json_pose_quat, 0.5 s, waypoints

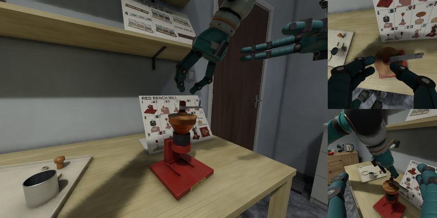R 488 -193 386, 11 99 -7, 99 -10 6, 126, tips 0 -75 146, 12 74 147, -12 74 147. L 538 -32 294, 34 43 -84, 50 -84 -23, 27, tips 0 23 145, 12 -21 146, -12 -22 147. Base. Camera 200 9 274, 99 9 -14, 9 -100 0
{"right": {"position": [0.488, -0.193, 0.386], "rotation": [0.441, -0.531, -0.505, -0.519], "gripper": 0.126, "thumb": [0.000, -0.075, 0.146], "index": [0.012, 0.074, 0.147], "middle": [-0.012, 0.074, 0.147]}, "left": {"position": [0.538, -0.032, 0.294], "rotation": [0.176, -0.932, -0.224, -0.223], "gripper": 0.027, "thumb": [0.000, 0.023, 0.145], "index": [0.012, -0.021, 0.146], "middle": [-0.012, -0.022, 0.147]}, "base": [0.000, 0.000, 0.000]}

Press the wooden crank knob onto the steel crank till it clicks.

{"right": {"position": [0.489, -0.193, 0.385]}, "left": {"position": [0.552, 0.154, 0.234], "rotation": [0.244, -0.844, -0.429, -0.210], "gripper": 0.042, "thumb": [0.000, 0.030, 0.145], "index": [0.012, -0.029, 0.146], "middle": [-0.012, -0.029, 0.147]}}
